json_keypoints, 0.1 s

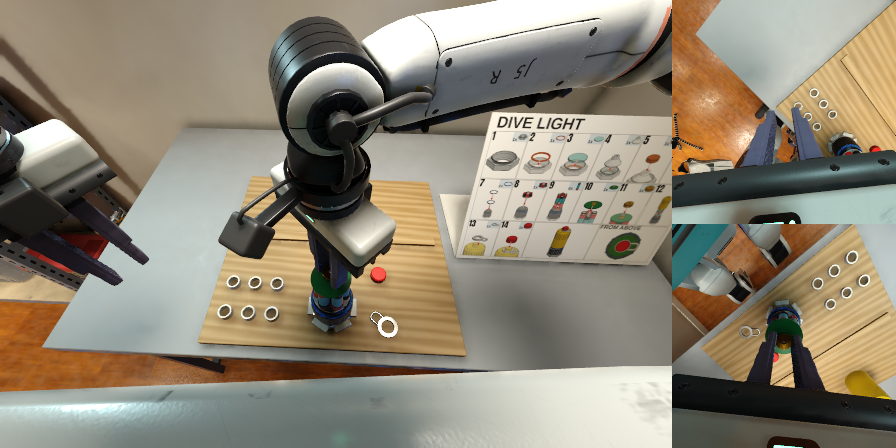R 300 -1 983, 0 0 -100, 77 64 0, 23. L 299 265 1025, 0 0 -100, 78 -63 0, 25. Base. Head -2 55. Camera 142 -3 1324, 57 -2 -82, -4 -100 0
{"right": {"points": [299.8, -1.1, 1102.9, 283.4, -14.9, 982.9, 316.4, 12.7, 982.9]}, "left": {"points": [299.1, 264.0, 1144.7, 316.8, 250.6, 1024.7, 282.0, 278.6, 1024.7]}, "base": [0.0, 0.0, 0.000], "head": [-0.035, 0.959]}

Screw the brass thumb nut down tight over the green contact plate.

{"right": {"points": [299.8, -1.0, 1103.0, 276.5, -14.6, 983.0, 323.3, 12.5, 983.0]}, "left": {"points": [299.1, 264.0, 1144.9, 316.9, 250.6, 1024.9, 282.1, 278.6, 1024.9]}, "head": [-0.033, 0.958]}
